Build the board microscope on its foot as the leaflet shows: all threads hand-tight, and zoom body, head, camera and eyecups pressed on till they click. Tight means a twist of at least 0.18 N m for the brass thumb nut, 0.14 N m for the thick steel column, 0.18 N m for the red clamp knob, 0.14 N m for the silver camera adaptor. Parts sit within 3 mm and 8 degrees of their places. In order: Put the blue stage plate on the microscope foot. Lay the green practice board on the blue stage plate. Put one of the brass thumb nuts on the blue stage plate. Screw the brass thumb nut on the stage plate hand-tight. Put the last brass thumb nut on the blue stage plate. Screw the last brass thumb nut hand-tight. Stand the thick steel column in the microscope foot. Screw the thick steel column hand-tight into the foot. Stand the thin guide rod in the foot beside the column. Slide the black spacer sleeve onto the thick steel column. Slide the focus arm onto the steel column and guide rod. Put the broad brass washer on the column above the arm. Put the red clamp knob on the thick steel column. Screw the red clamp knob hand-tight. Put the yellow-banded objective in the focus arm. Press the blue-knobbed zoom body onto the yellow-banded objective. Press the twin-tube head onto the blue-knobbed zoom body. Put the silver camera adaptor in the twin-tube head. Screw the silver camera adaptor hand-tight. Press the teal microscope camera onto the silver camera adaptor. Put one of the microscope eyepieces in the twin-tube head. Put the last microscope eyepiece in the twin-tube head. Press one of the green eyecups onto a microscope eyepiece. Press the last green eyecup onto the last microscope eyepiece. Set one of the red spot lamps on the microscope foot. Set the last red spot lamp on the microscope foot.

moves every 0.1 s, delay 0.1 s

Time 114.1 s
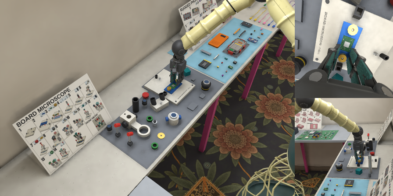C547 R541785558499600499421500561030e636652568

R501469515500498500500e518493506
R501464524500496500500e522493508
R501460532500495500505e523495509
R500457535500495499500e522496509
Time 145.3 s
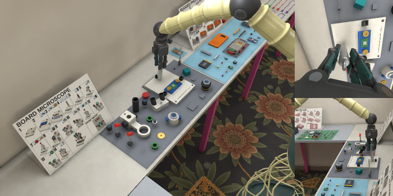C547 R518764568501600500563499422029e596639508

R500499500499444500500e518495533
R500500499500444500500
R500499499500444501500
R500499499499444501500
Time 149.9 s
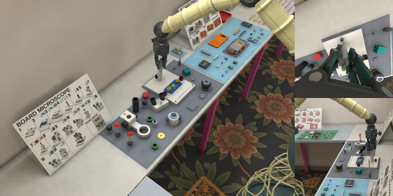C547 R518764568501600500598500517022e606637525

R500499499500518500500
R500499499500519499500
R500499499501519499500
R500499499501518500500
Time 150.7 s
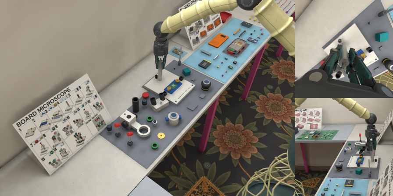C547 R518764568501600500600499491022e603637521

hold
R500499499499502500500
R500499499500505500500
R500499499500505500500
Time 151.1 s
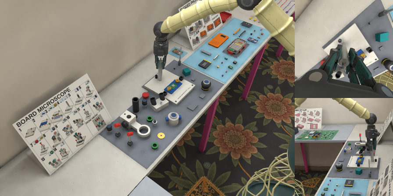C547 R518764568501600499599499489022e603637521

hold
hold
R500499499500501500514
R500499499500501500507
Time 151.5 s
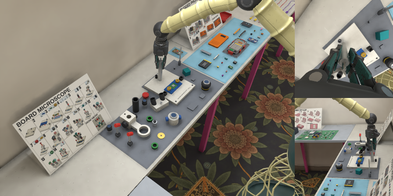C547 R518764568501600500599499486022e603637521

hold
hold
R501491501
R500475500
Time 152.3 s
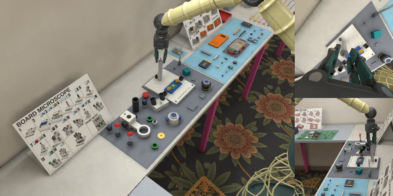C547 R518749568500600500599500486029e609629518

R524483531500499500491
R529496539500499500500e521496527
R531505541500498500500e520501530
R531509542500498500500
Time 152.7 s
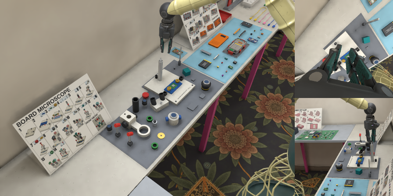C547 R529743582500600500599500488020e618627528

R532509542500498500500
R532509541
R530508539500499500500
R526507534501498500500
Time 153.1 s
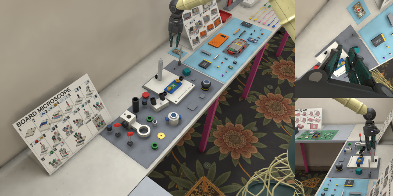C547 R542748600500600499600500490020e625629540

R521508527
R516511519
R509513512
R504513506
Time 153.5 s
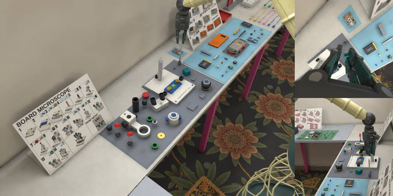C547 R551752611500600500600500492020e628632546

R501509501
R501505499
R501503499
R500501499
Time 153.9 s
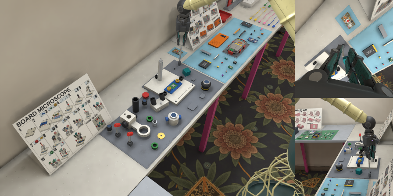C547 R551756613500600500600500492020e627633547

hold
hold
hold
hold
hold
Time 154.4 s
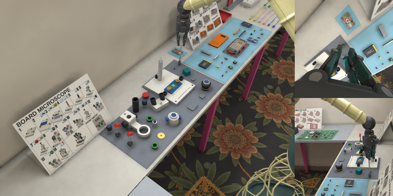C547 R551757613500600500600500492020e627633547

hold
R501505499e502503505
R501511498e501505506
R501518499e497508505
R501521499e495510505
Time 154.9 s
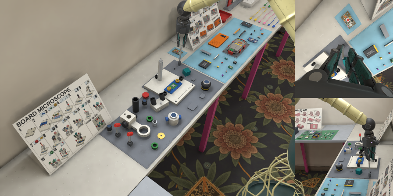C547 R551761612500600500600500492020e627636548

R501522499e494511505
R501521499e494511505
R500519499e495510504
R500514499e496508503
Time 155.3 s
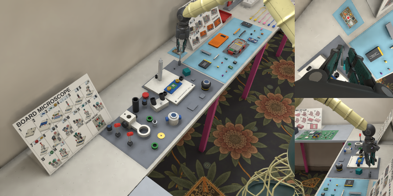C547 R551771612500600500600500492020e624640550

R500509499e497505502
R500505499e499503502
Re500501501
hold
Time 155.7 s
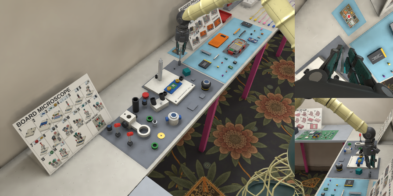C547 R551774612500600500600500492020e624642551

R500499499500500500480
hold
hold
hold
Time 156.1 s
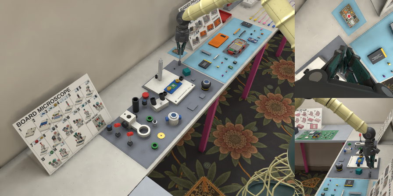C547 R551774612500600500600500492007e623642551

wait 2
R501479499
R498461498500499500500
R487458487500491500500
R474468475500483500500
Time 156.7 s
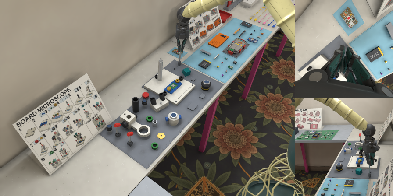C547 R551763612500600500600500494007e626636548

R463477467500476500500
R459482464500473500500
R458482461500472500500
R458482460500472500500
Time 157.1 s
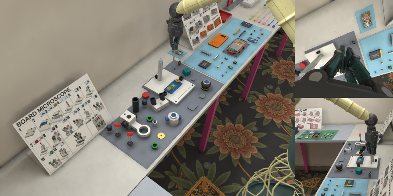C547 R535754597500600500595500530007e621634542

R457482461500472501500
R459486463499473501500
R466499468499477500500
R474514475500482500500
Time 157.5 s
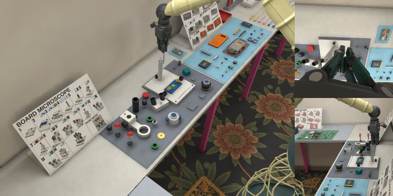C547 R517747581500600500575500566007e614638537

R482523484500488501500
R490524492500494501500e492515505
R497520496500497501500e495512506
R500514498
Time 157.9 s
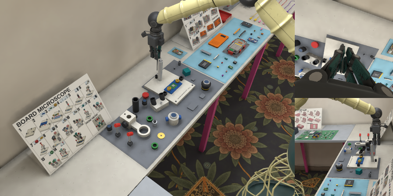C547 R510757575500600500564500577007e609644538

R500509499
R501505499
hold
R500500500
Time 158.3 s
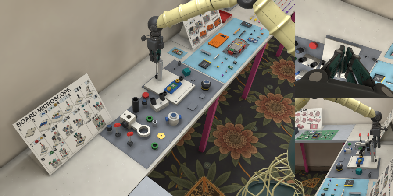C547 R510761574500600500564500577007e609645538

hold
hold
hold
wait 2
R500501499
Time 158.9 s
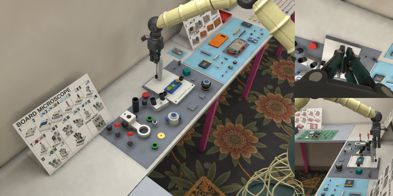C547 R510761575500600500564500577007e609645538

R500503499499500500500
R500504499
R500505500
R500505499
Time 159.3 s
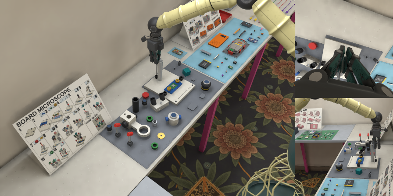C547 R510762575500600499564501577007e608647539

R500505499
R500504499
R500505500
R500505499
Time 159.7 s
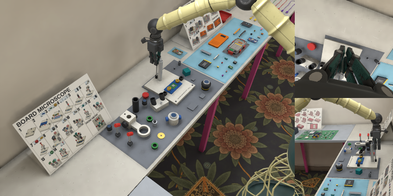C547 R510765575500600499564501577007e607648539

R500505499
R501505499
R501505499
R500505499
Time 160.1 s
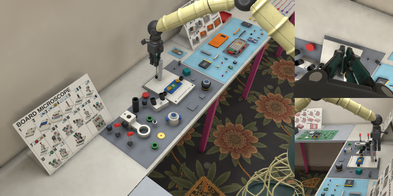C547 R510767575500600499564501577007e607649539

R500505499
hold
hold
R500500500500500500514
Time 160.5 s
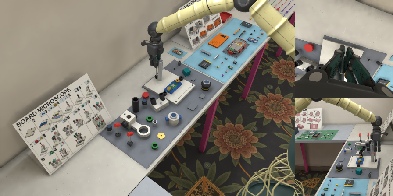C547 R510769574500600499564501577007e606650539

R500500500500500500509
hold
hold
R500496499
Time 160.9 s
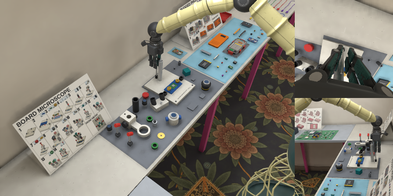C547 R510769575500600499564501577016e606650539

R500485499
R500472499
R501465499
R500464498500499500500
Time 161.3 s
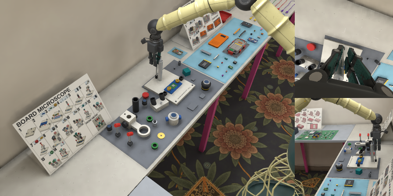C547 R510761574499600499564501577016e609645538

R495461489500496500500
R490461478500491500500
R485476462500484500500
R480496451500480500531e490499486
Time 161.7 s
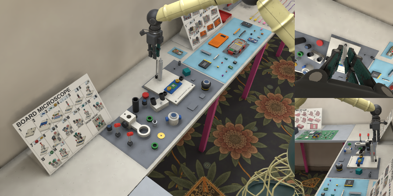C547 R507745568499600499556501583016e611638533

R478512447500478499500e484507486
R477519447500478499500e481510484
R478519446500478500500e480511483
R479518447500478501500
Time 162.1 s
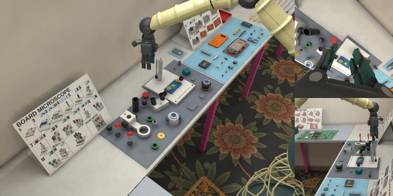C547 R497751545500600500526500597047e603642526

R479518447500478501500
R478518448500478501500
R480517453500480500500
R483514460500484500500
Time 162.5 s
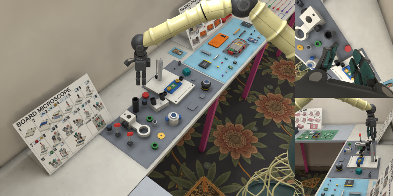C547 R488759522500600500492500600047e594648517

R488514470500487501500
R492515478500490501500
R496515488
R497513495
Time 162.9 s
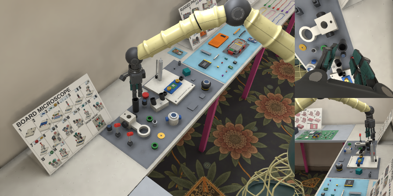C547 R483765510500600501475499597047e589653512

R499510498
R500506499
hold
hold
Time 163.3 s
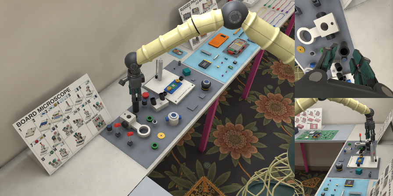C547 R482769510500600501475499597047e588654512

hold
R500500500500499500500
hold
hold
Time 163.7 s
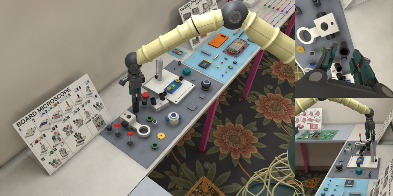C547 R482769510500600501474499597047e588654512

hold
R500508500
R500516500
R500518500e497511505
R500514500e498509505
